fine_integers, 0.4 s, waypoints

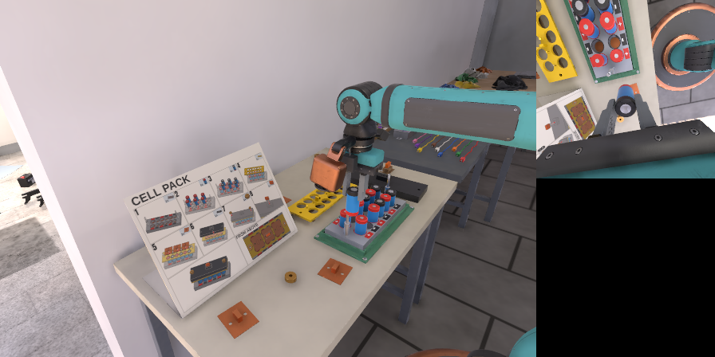R 449 -29 202, 0 0 -100, -100 1 0, 31. Base. Camera 135 597 605, 62 -64 -46, -73 -68 -5
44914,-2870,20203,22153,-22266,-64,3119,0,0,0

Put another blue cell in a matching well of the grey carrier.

45579,-13036,17833,22092,-22223,35,2121,-8,-2,-5
